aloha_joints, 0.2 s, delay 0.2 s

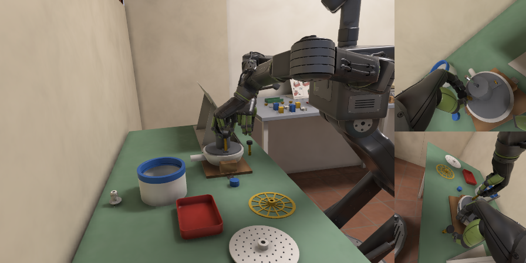R joints 95 39 -102 125 70 -47 31, 376 -15 110, 0 0 -100, 45 90 0, 32, tips 15 23 124, 24 70 125, 6 71 125, -10 40 66, -22 39 60. L joints 107 38 -109 119 59 -74 95, 483 114 145, 1 -3 -100, -99 -11 0, 17, tips 17 -31 124, 24 -62 125, 6 -64 124, -11 -43 56, -22 -42 51. Torso joints 398. Base. Camera 535 1030 457, 5 -95 -31, -100 -3 -7
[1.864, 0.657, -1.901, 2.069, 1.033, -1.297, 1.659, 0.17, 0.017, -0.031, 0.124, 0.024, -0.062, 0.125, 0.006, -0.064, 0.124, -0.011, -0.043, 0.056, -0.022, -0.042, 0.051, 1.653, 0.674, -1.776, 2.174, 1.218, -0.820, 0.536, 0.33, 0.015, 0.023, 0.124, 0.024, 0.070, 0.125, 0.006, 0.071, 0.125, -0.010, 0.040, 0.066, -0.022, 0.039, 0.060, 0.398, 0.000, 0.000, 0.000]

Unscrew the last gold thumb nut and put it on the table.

[1.802, 0.502, -1.801, 1.884, 1.284, -1.662, 2.388, 0.02, 0.017, -0.053, 0.116, 0.022, -0.052, 0.122, 0.006, -0.056, 0.121, -0.010, -0.043, 0.056, -0.022, -0.041, 0.051, 1.653, 0.674, -1.776, 2.176, 1.215, -0.820, 0.538, 0.33, 0.015, 0.024, 0.124, 0.024, 0.070, 0.125, 0.006, 0.071, 0.125, -0.010, 0.040, 0.065, -0.021, 0.038, 0.059, 0.398, 0.000, 0.000, 0.000]
